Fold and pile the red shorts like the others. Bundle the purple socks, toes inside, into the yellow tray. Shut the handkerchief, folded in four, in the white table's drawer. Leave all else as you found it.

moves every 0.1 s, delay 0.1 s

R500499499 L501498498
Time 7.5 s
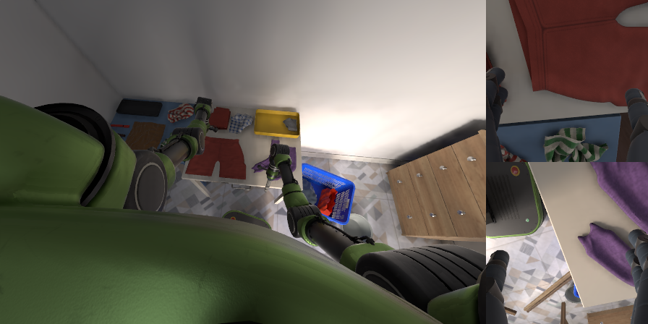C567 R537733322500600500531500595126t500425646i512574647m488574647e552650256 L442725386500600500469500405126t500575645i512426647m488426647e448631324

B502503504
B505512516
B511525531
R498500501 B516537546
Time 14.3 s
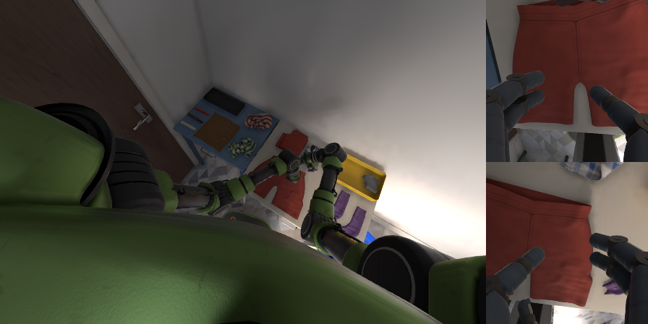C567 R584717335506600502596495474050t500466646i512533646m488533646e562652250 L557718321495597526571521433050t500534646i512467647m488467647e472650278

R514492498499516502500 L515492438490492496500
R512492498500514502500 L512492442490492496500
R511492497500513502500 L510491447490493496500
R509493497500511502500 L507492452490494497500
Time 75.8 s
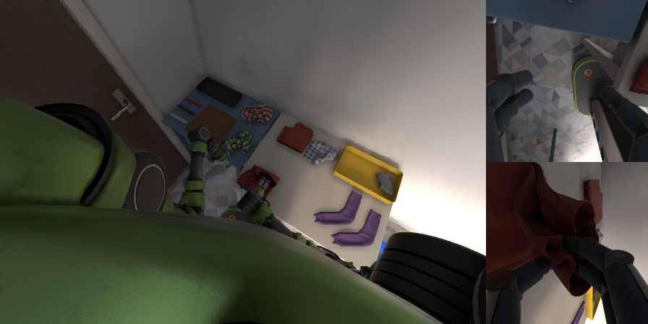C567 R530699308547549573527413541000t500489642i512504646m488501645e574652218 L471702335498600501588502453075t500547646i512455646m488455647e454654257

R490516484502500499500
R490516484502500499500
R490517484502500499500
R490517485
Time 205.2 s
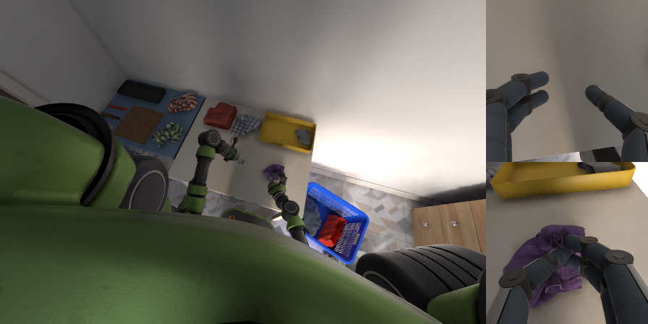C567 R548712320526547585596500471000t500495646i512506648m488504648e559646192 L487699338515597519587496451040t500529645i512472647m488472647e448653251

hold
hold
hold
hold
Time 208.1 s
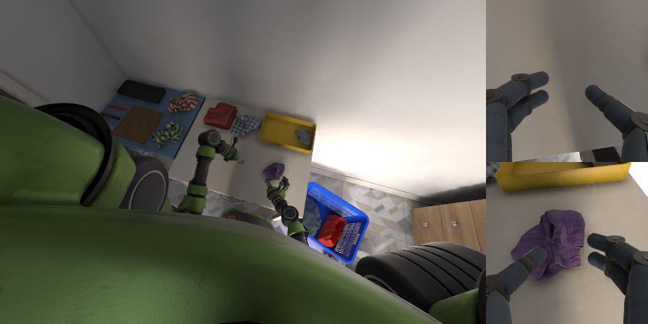C567 R546710314525551583596500471045t500468646i512530647m488531647e562644187 L487699338515597519587496451040t500529645i512472647m488472647e448653251

R500479497490500502500
R501478498490500502500
R501483499
R501490499496501501500
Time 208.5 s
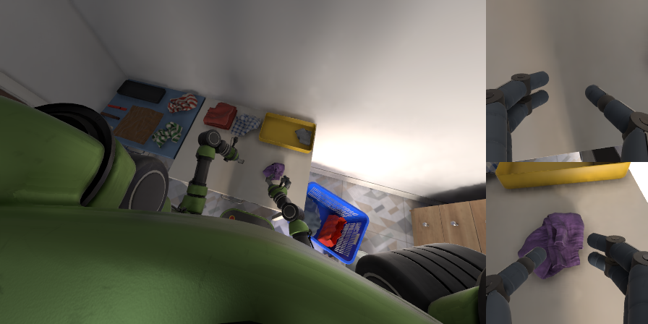C567 R546704313523559577596500472045t500468646i512530647m488531647e561642184 L487699338515597519587496451040t500529645i512472647m488472647e448653251

hold
hold
hold
hold
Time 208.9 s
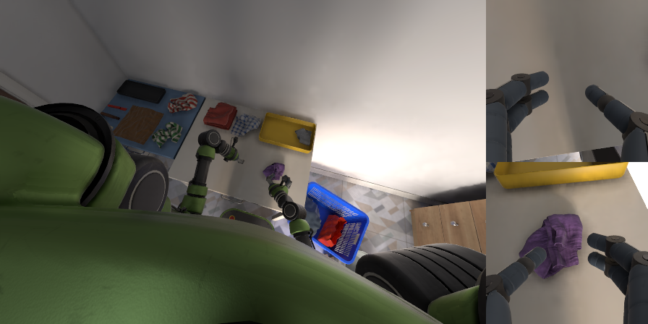C567 R546703313523561575596500471045t500468646i512530647m488531647e561642184 L487699338515597519587496451040t500529645i512472647m488472647e448653251

R504498498499500500500 L502500499501501500500t500505500i500495500m500495500
R508497496498500501500 L505500499501503501500
R514495493497500501500 L510500499501505501500
R519495491496500502500 L514500499501508502500
R525493489495500502500 L518500499502510503500
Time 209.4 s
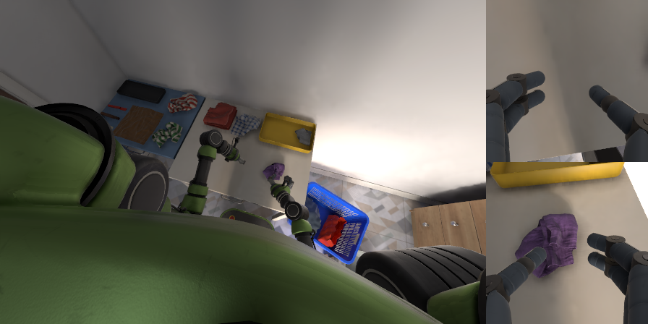C567 R549702312523563574596500471045t500468646i512530647m488531647e558642183 L489699337514597519586498448049t500534645i512468647m488468647e448653251

R530492487493500502500 L522499499502512503500
R533491486492500502500 L526499499503514504500
R535490485491500502500 L529499499503515504500
R536491485491500502500 L530499499503516504500
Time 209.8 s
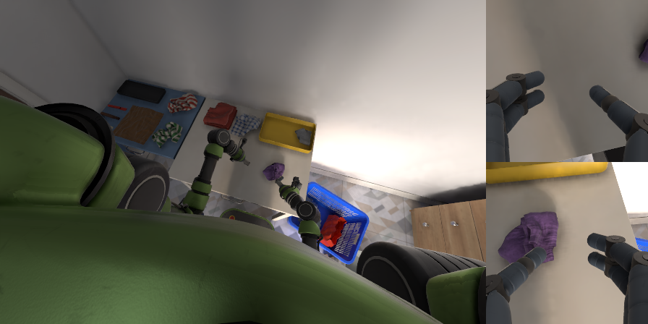C567 R558700308521569569596500471045t500468646i512530647m488531647e546641182 L496699337513597520578502438049t500534645i512467647m488468647e448653255

R534492486492500502500 L531499499502516504500
R526494489494500502500 L532500499502516504500
L531499499503515504500
L523500498502511503500
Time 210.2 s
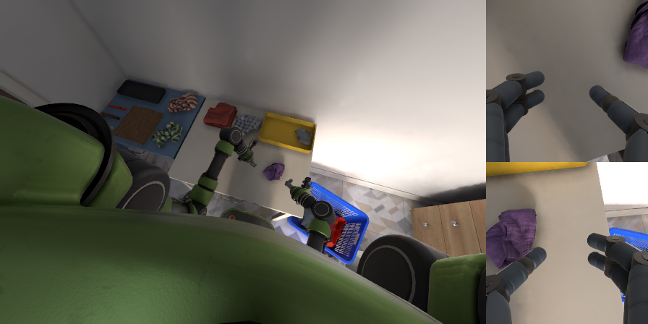C567 R568697303519575564596500471045t500468646i512530647m488531647e534642188 L506699337512597520566508425049t500534645i512467647m488467647e450653261

hold
hold
hold
hold
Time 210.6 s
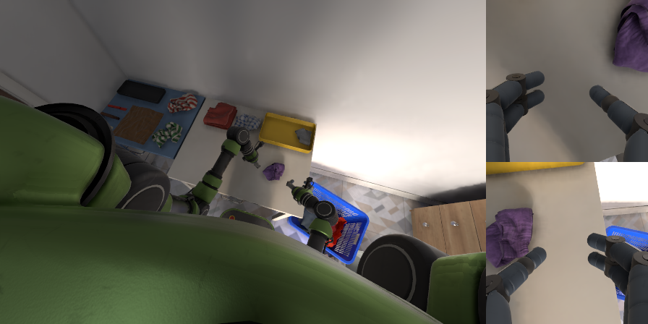C567 R569697303519575563596500471045t500468646i512530647m488531647e533642189 L510699337511597521560510421049t500534645i512467647m488467647e451653264

R501500502498500500500 L502499500500502501500
R502500505496500501500 L505499500500503501500
R504499511494500502500 L511500500500506503500
R506499515492501502500 L517501499500509504500
R508500518490501503500 L523501499500511505500
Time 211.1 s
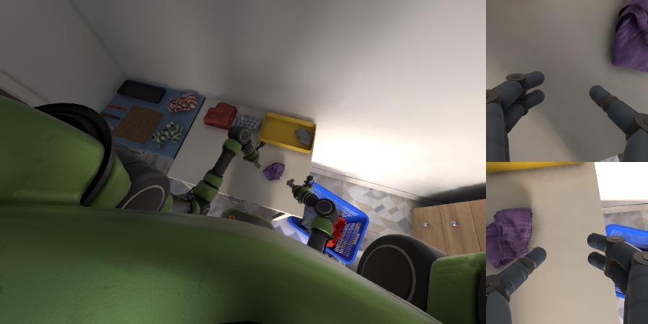C567 R569697304518578560596500471045t500468646i512530647m488531647e535643191 L512699337511597521558511419049t500534645i512467647m488467647e452653266

R510500520489501503500 L527501499500513505500
R514500521489500504500 L530501498500515505500
R518499519489500503500 L532502498500517505500
R526499515489500503500 L535503498500519505500
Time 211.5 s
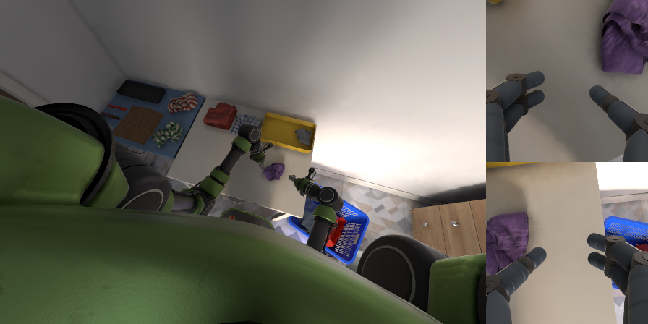C567 R572698310516584551596500470045t500468646i512530647m488531647e541648200 L519699337508598519546514412049t500534645i512467647m488467647e457652272

R534499511489500503500 L537504498500519506500
R539500507489500503500 L538504497499520506500
R542500504490500503500 L537506498499520506500
R541501501491500503500 L536508498498520505500
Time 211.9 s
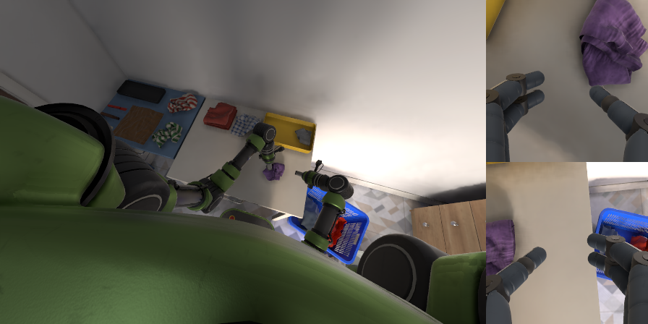C567 R580698314513590542596500471045t500468646i512530647m488531647e546652213 L529701336506598518528516405049t500534645i512467647m488467647e466650279

R540501498493500502500 L534510499497520505500
R538501496494500502500 L531512498496519505500
R535500494495500501500 L527513499496517504500
R528500494 L521512498497514503500
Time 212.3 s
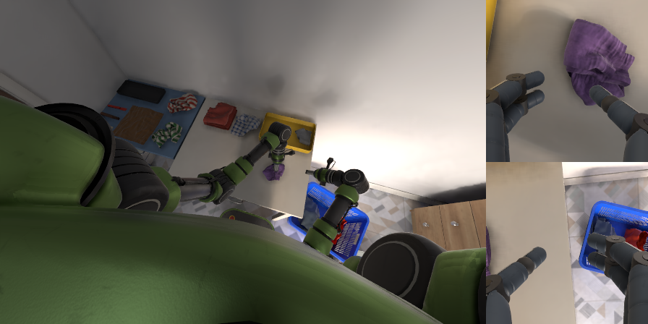C567 R594699314510594533596500471045t500468646i512530647m488531647e551653223 L542704336503599514503514401049t500534645i512467647m488467647e476646286

R521500495497500500500 L515509499498511502500
R512500497 L509505499
R506499498
hold
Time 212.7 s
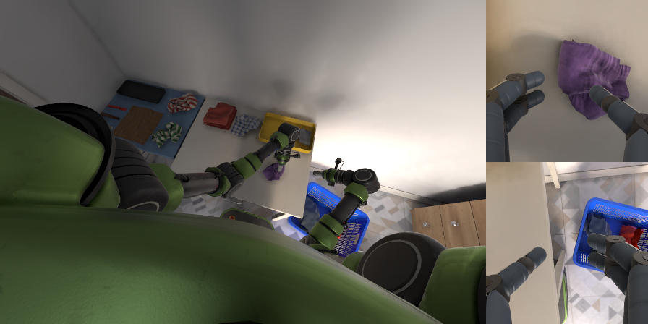C567 R602699313509595530596500471045t500468646i512530647m488531647e555653228 L548708335501599511489511401049t500534645i512467647m488467647e483642290

hold
L499500499500500500500
hold
hold
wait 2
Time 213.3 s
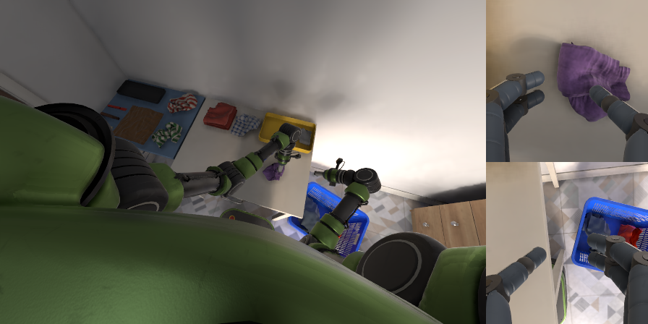C567 R603699312509595529596500471045t500468646i512530647m488531647e555653228 L548708335501599511488511401049t500534645i512467647m488467647e484641291

R498499500
hold
R498499500
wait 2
L499501500
L499503500499500500500
L500506501
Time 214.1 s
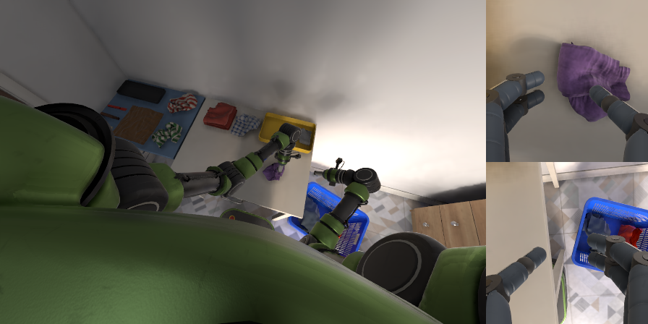C567 R602699313509595529596500471045t500468646i512530647m488531647e555653228 L548708335501599511488511401049t500534645i512467647m488467647e484641291

L500508501498500500500
L500510501497500500500
L500511501496500500500
L501512501496500500500
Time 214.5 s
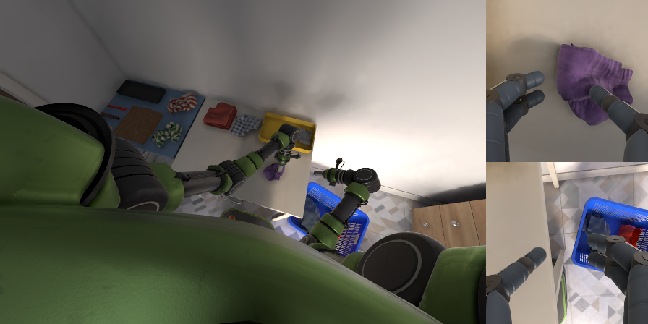C567 R602699313509595529596500471045t500468646i512530647m488531647e555653228 L548710336501600509488509401049t500534645i512467647m488467647e485640292

L501512501495500501500
L500512500494500501500
L500510500494500501500
L500509500493500501500
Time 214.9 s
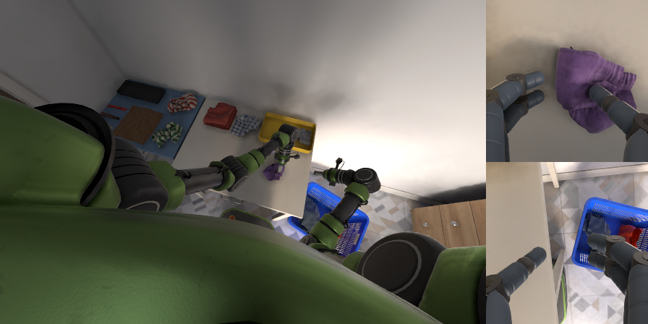C567 R602699313509595529596500471045t500468646i512530647m488531647e555653228 L549714336500600504488504401049t500534645i512467647m488467647e488638296

L500507500492500501500
L500507500492500500500
L499506500491500500500
L499504500492500500500
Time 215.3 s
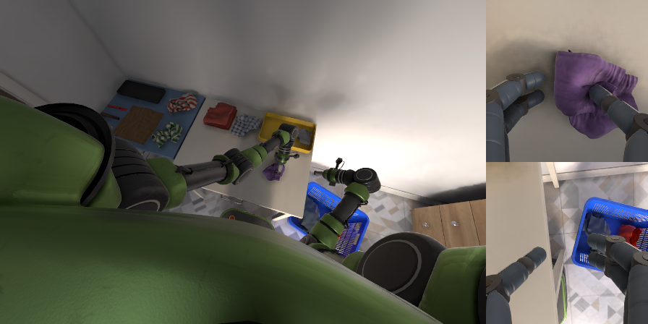C567 R602699313509595529596500471045t500468646i512530647m488531647e555653228 L549717336499600495488495401049t500534645i512467647m488467647e492633301

L499503500493500501500
L499502499495500501500
L499501499496500501500
hold
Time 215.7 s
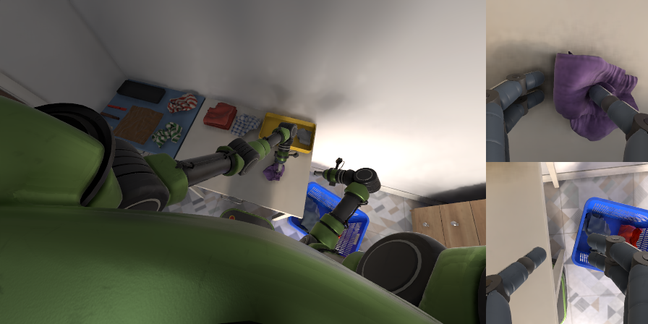C567 R602699313509595529596500471045t500468646i512530647m488531647e555653228 L549719336498599487488487402049t500534645i512467647m488467647e497626307

hold
Lt500501500m500499500
hold
hold
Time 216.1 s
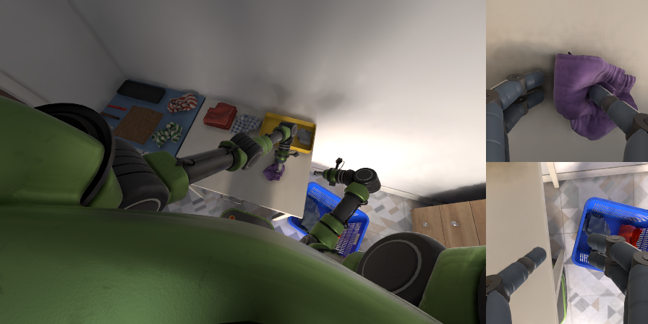C567 R602699313509595529596500471045t500468646i512530647m488531647e555653228 L550719336498599485488485402050t500534645i512467646m488468646e499622310

Li500499500
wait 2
L498500497499500500500t500499500i500501500m500501500
L498500495498500500500t500495500i500504500m500505500
L497500494497500500500
L497500494497500500500t500495500i500504500m500505500
L497499494497500500500t500495500i500504500m500505500
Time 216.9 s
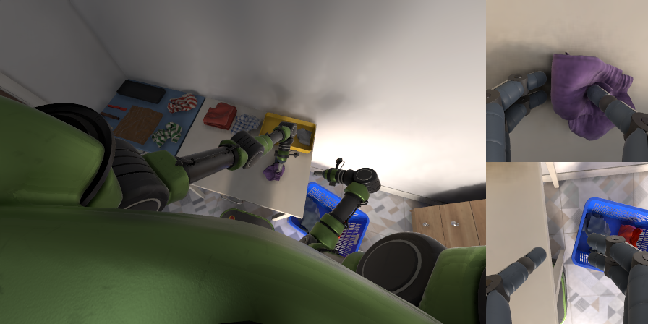C567 R602699313509595529596500471045t500468646i512530647m488531647e555653228 L549719335498599483488483402043t500530645i512470646m488471646e500622310

L496499494497500500500t500495500i500504500m500505500
Lt500495500i500504500m500504500
Lt500495500i500504500m500504500
L498498497499500500500t500495500i500504500m500504500e506489507
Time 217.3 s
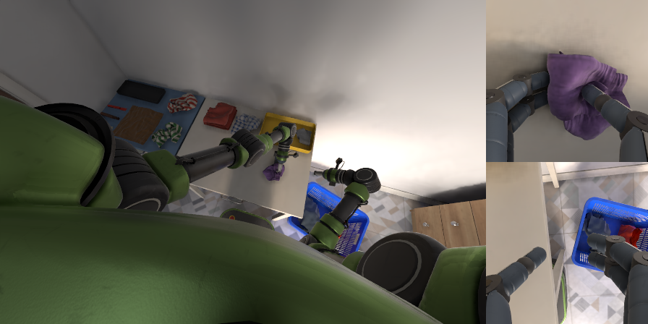C567 R602699313509595529596500471045t500468646i512530647m488531647e555653228 L549719334498598480488480403033t500525645i512474646m488476646e500620311

L498498497499500500500t500495500i500504500m500504500e506489507
L498498497t500495500i500504500m500504500e503496503
L497500496t500495500i500504500m500504500e496507496
L497500495t500495500i500504500m500504500e493514493
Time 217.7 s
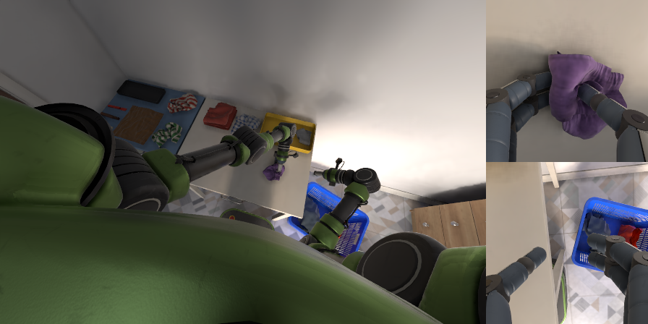C567 R602699313509595529596500471045t500468646i512530647m488531647e555653228 L549719333498598479488479403024t500520646i512479646m488480646e502618313

L497500494500500500500t500495500i500504500m500505500e493513492
L498500495t500494499i500504500m500505500e495510493
L497501495t500494499i500504500m500505500
L498501496t500494500i500504500m500505500
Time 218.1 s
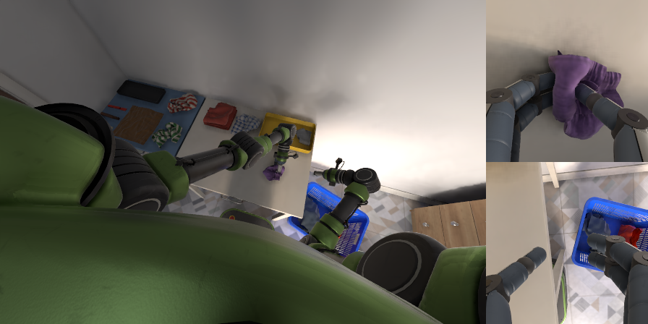C567 R602699313509595529596500471045t500468646i512530647m488531647e555653228 L549719332498598479489479403015t500516646i512482646m488485647e500622310

Lt500499500i500505500m500505500
Li500505500m500506500
Li500505500m500507499
Li500506499m500507499
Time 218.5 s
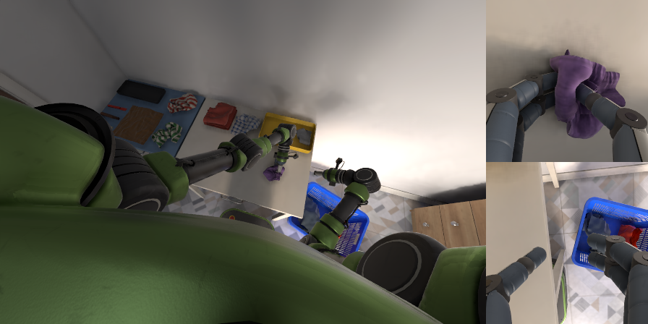C567 R602699313509595529596500471045t500468646i512530647m488531647e555653228 L549719332498598479489479403012t500516646i512485647m488488648e499623309

Li500506499m500507499
Li500506499m500507499
Li500506500m500507499
Lt500498499m500508499
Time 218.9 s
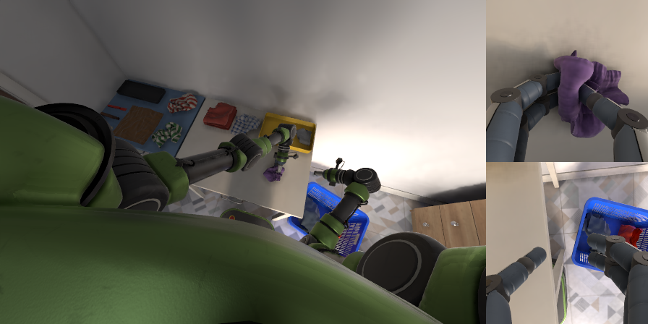C567 R602699313509595529596500471045t500468646i512530647m488531647e555653228 L549719332498598479489479403010t500517646i512489647m488491648e499623309

Li500506499m500503498
Li500507499m500502498
Lt500497499i500507499
Lt500498499i500507499
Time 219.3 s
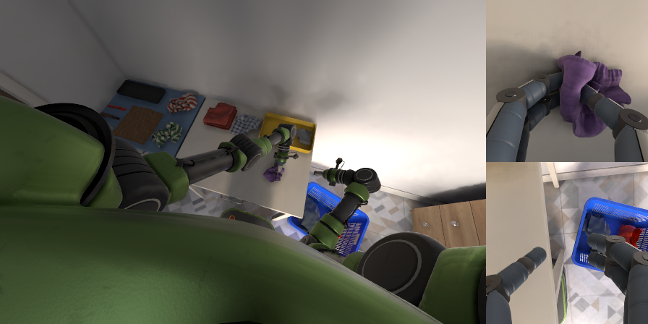C567 R602699313509595529596500471045t500468646i512530647m488531647e555653228 L549719332498598479489479403009t500518646i512492648m488492647e499623309

Lt500497499i500504498
Lt500484494i500512494m500512495
Lt500473487i500520489m500520490
Lt500467482i500525486m500524486
Lt500469482
